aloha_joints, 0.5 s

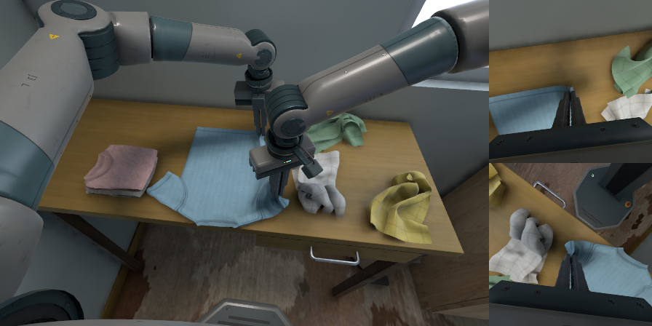R joints 104 16 -117 122 -91 66 -103, 447 -35 887, 0 -4 -100, -46 89 -3, 4. L joints 92 16 -106 82 -84 70 -115, 665 22 876, 0 -9 -100, 1 -100 9, 4. Torso joints 697. Base. Head 7 53. Camera 130 9 1414, 60 7 -80, 12 -99 0
[1.611, 0.276, -1.850, 1.424, -1.460, 1.228, -2.012, 0.03, 1.809, 0.271, -2.039, 2.136, -1.582, 1.147, -1.805, 0.03, 0.697, 0.000, 0.000, 0.000, 0.122, 0.920]

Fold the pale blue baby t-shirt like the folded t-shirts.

[1.567, 0.450, -1.743, 1.515, -1.395, 1.110, -2.125, 0.05, 1.864, 0.124, -1.973, 2.033, -1.435, 1.231, -1.475, 0.05, 0.697, 0.000, 0.000, 0.000, 0.120, 0.919]
